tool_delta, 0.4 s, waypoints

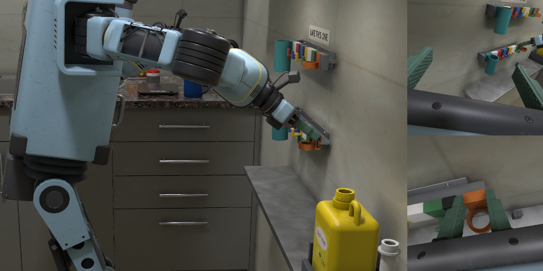R 276 361 1412, 80 59 5, 7 -1 -100, 29. L 24 203 1989, 81 7 -59, -59 9 -80, 110. Base. Camera 572, 0 25 97, 100 -2 0

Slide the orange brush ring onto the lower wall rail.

R500500500501500501515 L500500500 B500500500
